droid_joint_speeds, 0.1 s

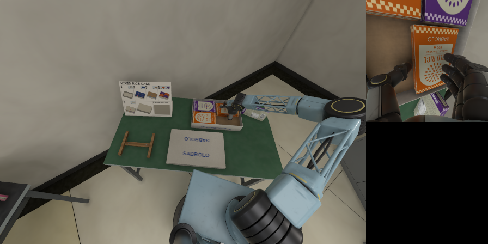R joints 35 79 57 102 -112 42 66, 816 94 87, 41 11 -91, 88 22 42, 75, tips 0 -50 175, 30 48 178, 0 48 178, -30 48 178. Torso joints 728. Base. Camera 7 226 1020, 52 17 -83, 32 -95 0

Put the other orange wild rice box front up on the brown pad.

[-0.11, 0.01, -0.01, -0.23, 0.19, -0.04, -0.19, 0.51, 0.000, 0.000, 0.000, 0.000, 0.000, 0.000, 0.000, 0.000, 0.000, 0.000, 0.000, 0.000, 0.000, 0.000, 0.000, 0.00]
